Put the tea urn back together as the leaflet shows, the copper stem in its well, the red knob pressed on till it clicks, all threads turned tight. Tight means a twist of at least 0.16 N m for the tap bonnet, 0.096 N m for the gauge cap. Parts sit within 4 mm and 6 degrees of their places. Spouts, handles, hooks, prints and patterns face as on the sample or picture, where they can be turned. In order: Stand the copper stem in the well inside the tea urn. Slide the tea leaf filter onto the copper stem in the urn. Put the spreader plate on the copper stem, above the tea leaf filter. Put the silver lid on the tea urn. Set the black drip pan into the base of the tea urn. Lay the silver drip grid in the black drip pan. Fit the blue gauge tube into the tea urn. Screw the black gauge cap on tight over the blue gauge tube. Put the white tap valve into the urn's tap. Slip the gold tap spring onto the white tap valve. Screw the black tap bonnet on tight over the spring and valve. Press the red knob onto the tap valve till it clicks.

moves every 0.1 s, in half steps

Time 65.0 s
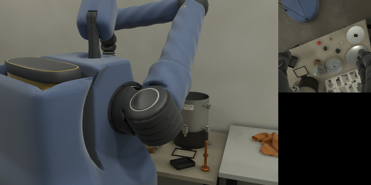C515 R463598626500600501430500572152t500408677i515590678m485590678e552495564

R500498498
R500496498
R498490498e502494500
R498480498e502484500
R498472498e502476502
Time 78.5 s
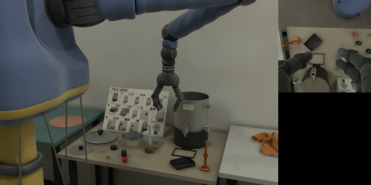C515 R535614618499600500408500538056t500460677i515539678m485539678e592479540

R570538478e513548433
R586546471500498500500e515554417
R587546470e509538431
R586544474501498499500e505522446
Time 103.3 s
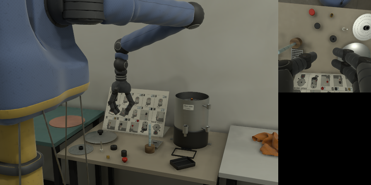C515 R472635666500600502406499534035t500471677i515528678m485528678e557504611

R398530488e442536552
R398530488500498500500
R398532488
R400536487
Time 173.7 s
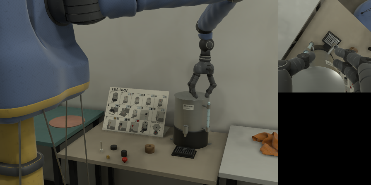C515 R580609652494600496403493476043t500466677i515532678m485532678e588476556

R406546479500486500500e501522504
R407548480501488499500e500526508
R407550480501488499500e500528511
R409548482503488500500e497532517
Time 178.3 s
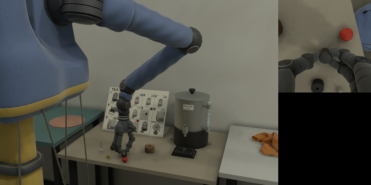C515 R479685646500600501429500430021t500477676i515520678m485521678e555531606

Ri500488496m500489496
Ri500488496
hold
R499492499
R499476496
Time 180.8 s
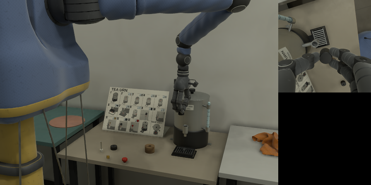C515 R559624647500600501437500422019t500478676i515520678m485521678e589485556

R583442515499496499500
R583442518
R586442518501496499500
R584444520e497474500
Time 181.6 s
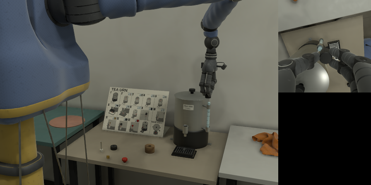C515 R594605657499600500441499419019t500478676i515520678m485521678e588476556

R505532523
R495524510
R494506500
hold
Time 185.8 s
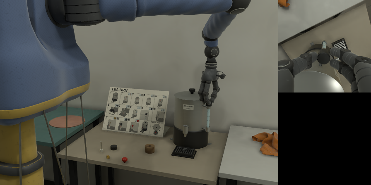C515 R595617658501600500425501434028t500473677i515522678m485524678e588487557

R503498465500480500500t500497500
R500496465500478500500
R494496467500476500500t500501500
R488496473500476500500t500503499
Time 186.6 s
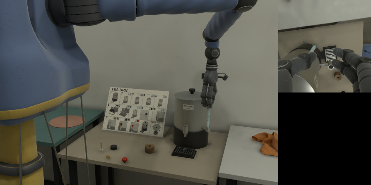C515 R592617646501600500449501414035t500471676i515529678m485529678e591485547

R473496506500474500500e497492514
R477496513500476500500t500498501
R483498516500476500500t500496502
R489498521500476500500t500495502
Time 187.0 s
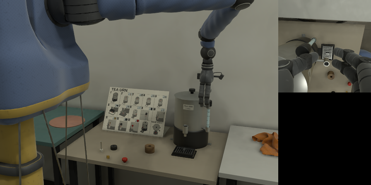C515 R588617648501600500464501407032t500474675i515529678m485529678e590483550

R495498524500478500500t500493502
R502498528500478500500t500492502
R509496527500478500500t500491502
R518496525500478500500t500491502
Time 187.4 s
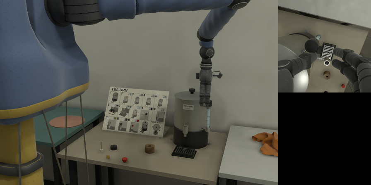C515 R588617653500600500482500402036t500470677i515529678m485529678e588482556

R522496520501478499500
R528496515500478497500
R528496509499478499500t500501500
R528496504500478500500t500504499
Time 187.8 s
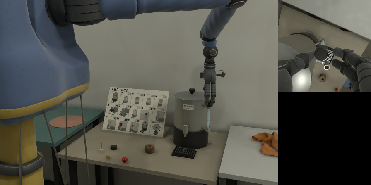C515 R594617657501600500499500400042t500465678i515529678m485529678e587482560

R527496499501478499500
R527496491501478499500t500504499
R525496485500478500500
R522496479500478500500t500503499
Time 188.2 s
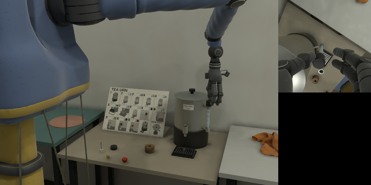C515 R600617656500600500515500401039t500467677i515529678m485529678e587481559

R516496476500478500500t500504499e508520482
R509496472500478500500
R502498470500478500500t500505499
R492496474500478500500t500505499
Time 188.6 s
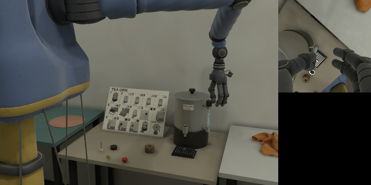C515 R604617651500600500531500405037t500470676i515529678m485529678e589482553

R484496477500478500500
R479496481500476500500t500501500
R478498488500476500500t500498501
R476498495500478500500t500497501
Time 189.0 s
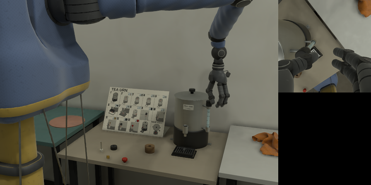C515 R601617647500600500547500412032t500474675i515529678m485529678e590481550

R474498502500478500500t500495501
R474496511499476499500t500494501
R477496516499478499500t500493502e495510521
R479496525500478500500t500492502e497524520
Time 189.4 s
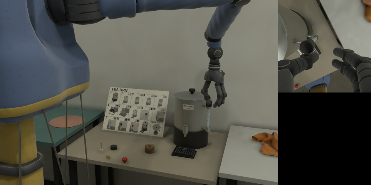C515 R597617648501600500561499421031t500475675i515529678m485529678e590480551

R484496529500478500500t500490502
R492496532500478500500t500491502
R497496535501478499500t500493501
R500498538501480499500
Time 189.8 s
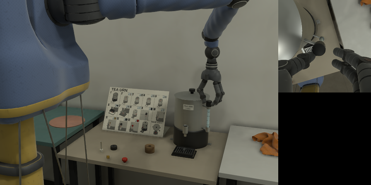C515 R595617653500600500572500431040t500466677i515529678m485529678e588482557

R499498537500482500500t500501500
R495496524500488500500t500504499
Rt500505499
hold
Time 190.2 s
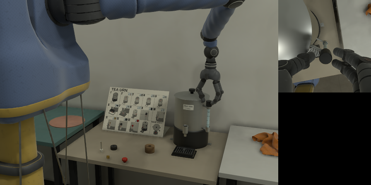C515 R595618660501600500580499440039t500467677i515529678m485529678e586481562

hold
hold
hold
Rt500505500i500495500m500496500
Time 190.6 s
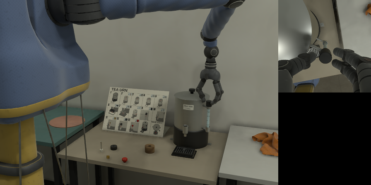C515 R595618660501600500580500439037t500469677i515529678m485529678e586481562

R497496500500510500500
R499496499500546500500t500505500i500495500
R499496499500582500500t500505500i500495500m500496500
R499496499500598500500t500505500i500495500m500496500
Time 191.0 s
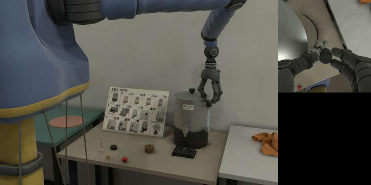C515 R595617660500600500556500417027t500475676i515524678m485525678e587484561

R500498500500602500500t500505500i500495500e503528497
R499498499500602500500t500502500i500495500m500501500
R497498500500602500500i500499500m500499500
R499498499499600499500t500509497i500493498m500493498
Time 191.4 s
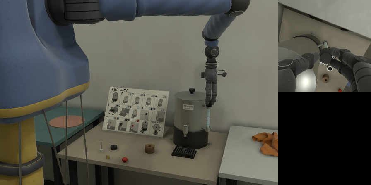C515 R595618660500600500483500401023t500477677i515521679m485524678e588490559

R497498497500596500500t500517493i500487495m500485496
R496496498500582500500t500523490i500482493m500481494e501522501
R496496498500564500500m500483494
R496496498500554500500t500522490i500482493m500483493
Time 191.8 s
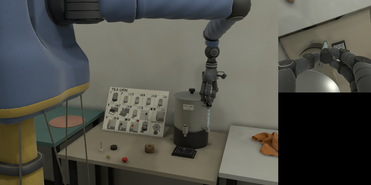C515 R596618659500600500430500429019t500479676i515519678m485522678e588494557

R496496498500552500500m500483494
R496496498500554500500
R494496500500552500500e498510507
R494496500500552500500
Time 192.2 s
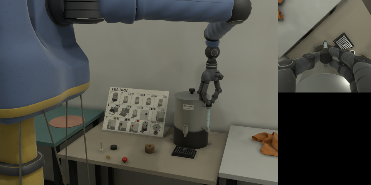C515 R596618659500600500408500461018t500479676i515519678m485521678e589497556

R494496500500554500500e498502510
R494496500500552500500e498492513
R494496500500552500500
R496494501500552500500
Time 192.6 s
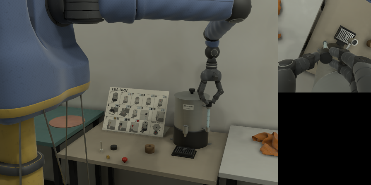C515 R596618659500600500400500500018t500479676i515519678m485521678e589496556

R496496501500554500500
R496496501500554500500e497504506
R496494501500554500500e497488511
R496496501500552500500
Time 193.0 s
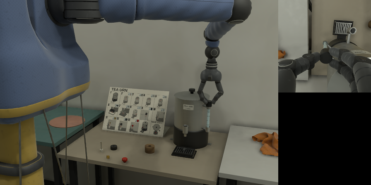C515 R596618658500600500408500540018t500479676i515519678m485521678e589496556

R494496503501552499500e500508506
R496494501501552499500
R496494501500554500500
R496496501500554500500e498506510
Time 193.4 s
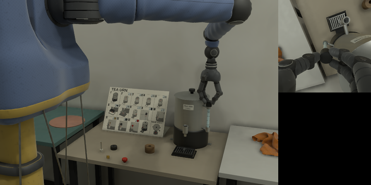C515 R595618658501600500431501572018t500479676i515519678m485521678e589497556

R496496504500552500500e495488510
R496494504501552499500
R497494503501552499500e498506504
R497496503500552500500
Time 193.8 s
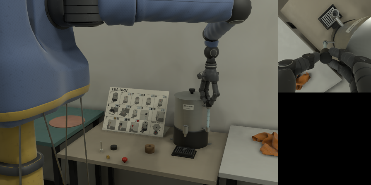C515 R595618658501600500464500593018t500479676i515519678m485521678e589496556

R497496503501554501500
R497496503503554500500e500498503
R497496503501552499500e498484513
R497494503500552500500
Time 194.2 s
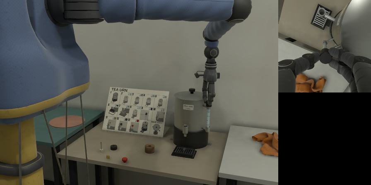C515 R595618658501600500503500600018t500479676i515518678m485521678e589495556

R497494503500552500500
R497496503500552500500
R497496503501554499500
R497494503501554499500e498494507
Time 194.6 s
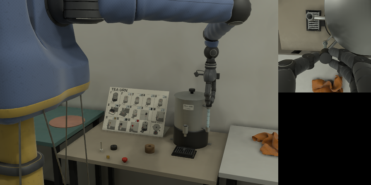C515 R594618659501600500542500591018t500479676i515518678m485521678e589498556

R499494501500552500500e497486511
R497494503500552500500
R497496503501550499500
R499496501501532499500
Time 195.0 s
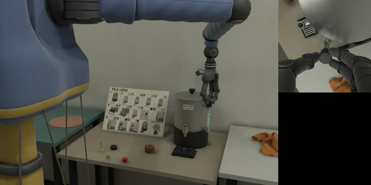C515 R594618659501600500574500568018t500479676i515518678m485521678e589497556

R499494501500512500500e497500508
hold
hold
R499496501501516499500
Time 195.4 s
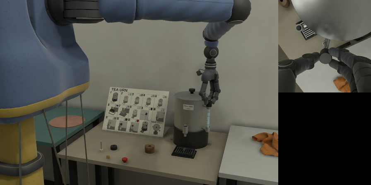C515 R594618659500600500577500563018t500479676i515518678m485521678e589497556

R499496501501532499500
R499494501501538499500
R499496501500538500500
R499496501500524500500
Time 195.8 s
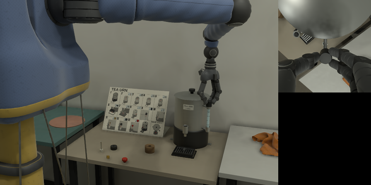C515 R594618659500600500591500541018t500479676i515518678m485521678e589499556

hold
hold
R497494500501500499500t500517493i500488495m500487495
R497494500501502499500t500506498i500496499m500496499
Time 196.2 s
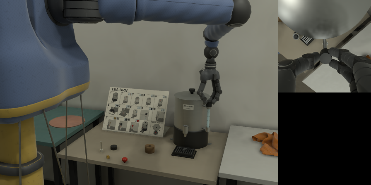C515 R594618659500600500593500537018t500479676i515518678m485521678e589499555

Rt500499500i500501500m500501500
R496490498500498500500t500498500i500502500m500502500
R496482498500490500500t500497500i500503500m500503500
R496476498500478500500i500503500m500503500e500482508
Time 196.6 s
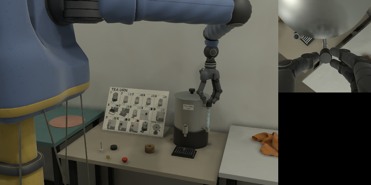C515 R594617659500600501592499539024t500476676i515521678m485524678e589499555

R497482497499448499500t500498500
R497490497499418499500i500503500m500501500
R497498497500402500500t500499500i500503500
R499496499500400500500t500499500e497482511
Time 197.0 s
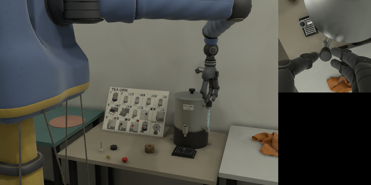C515 R594615659501600500559499581028t500474676i515524678m485526678e589495556

R500498497500400500500
R499496499500400500500
R497496497500400500500e497480511
R499494499500400500500
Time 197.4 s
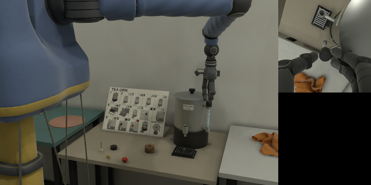C515 R595615659500600500489500599030t500473676i515525678m485526678e588489557

R500494500500400500500
R499496499500402500500e494480517
R499498499500402500500
R499496499500400500500
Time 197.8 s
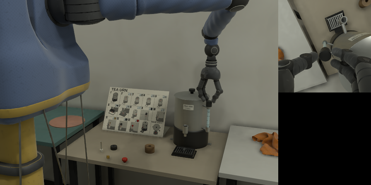C515 R595615659500600500424500565030t500473676i515525678m485526678e588484559

R499496499501400499500e492476518
R497496500501400499500
R497494503500402500500
R497496500500400500500
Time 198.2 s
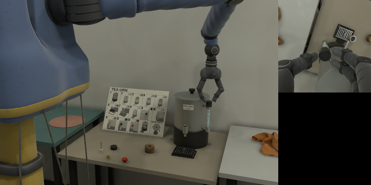C515 R595615659500600500400500497030t500473676i515525678m485526678e586478561

R499496501500400500500e489474521
R497498500500400500500
R496494501501400499500
R496496498501398499500
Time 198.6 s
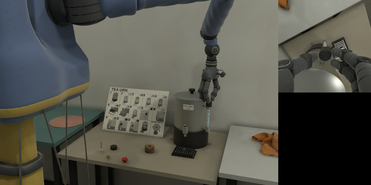C515 R595615659500600500429500429030t500473676i515525678m485526678e584472565

R497494500500398500500e485474528
R494496500500396500500
R496496501500396500500e482472531
R496498498500396500500
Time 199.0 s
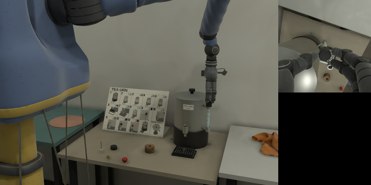C515 R595615659500600500499500400030t500473676i515525678m485526678e581465569

R494494500501396499500
R494496497500400500500e488488519
R496494498500402500500
R497498497500404500500
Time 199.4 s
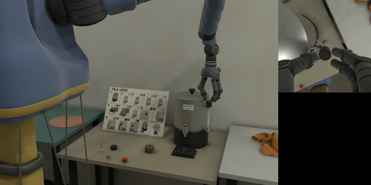C515 R595615659500600500568500427030t500473676i515525678m485526678e578460573

R496496498500406500500e503514503
R496506498500422500500e510532496
R496516498500446500500e513544493
R497516497500472500500e510540496
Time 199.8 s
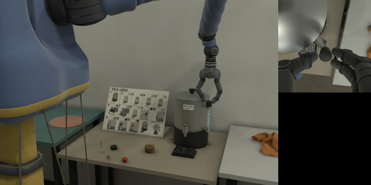C515 R594617659501600500597499475030t500473676i515525678m485526678e580464571

R497504500
R494498500501498499500
hold
R496494498500500500500
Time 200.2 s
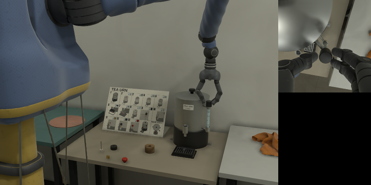C515 R594618659501600500598499480030t500473676i515525678m485526678e581465570

hold
Rt500501500i500498500m500498500
R499498499500502500500t500505500i500495500m500495500
R497498500500504500500e506522497
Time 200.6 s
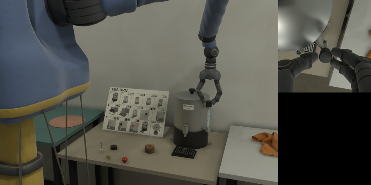C515 R594618659501600500598500479027t500474676i515524678m485524678e581465571

R497496500500518500500t500505500i500495500m500495500e513540488
R497498500500538500500t500501500i500499500m500499500e521562475
R497498500500550500500t500509496i500493497m500492497e521568472
R499498499500554500500t500518493i500486495m500486495e515560481
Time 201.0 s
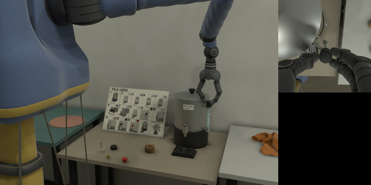C515 R594618659500600500590500457022t500477677i515521678m485522678e585475565

R497498500500554500500t500523490i500482493m500482493
R497496500500552500500
R497496500500552500500t500523490
R497496500499554499500m500483494
